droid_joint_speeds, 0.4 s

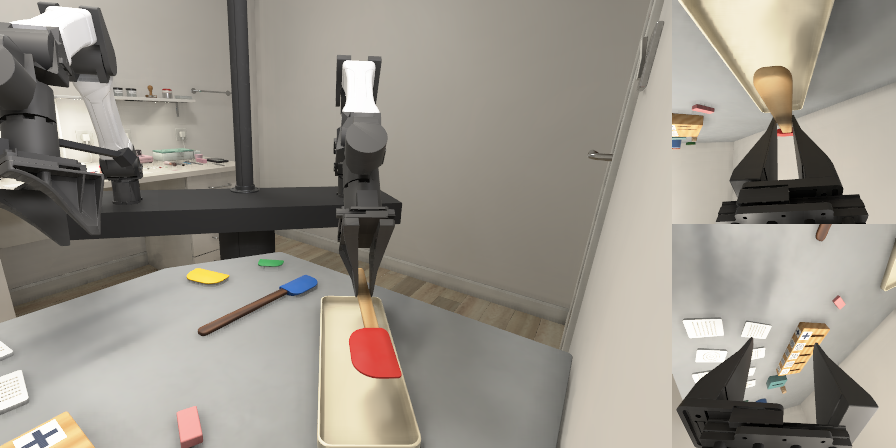R joints 3 31 78 44 85 45, 544 -228 174, 44 11 -89, 56 74 37, 72. L joints 15 46 77 12 93 2, 632 157 96, 69 -13 -71, 20 98 1, 18. Camera 1079 -9 346, -92 25 -30, 25 97 3

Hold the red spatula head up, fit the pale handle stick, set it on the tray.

[0.00, 0.00, 0.00, 0.00, 0.00, 0.00, 0.04, 0.00, 0.11, 0.12, -0.22, -0.01, -0.01, 0.89]
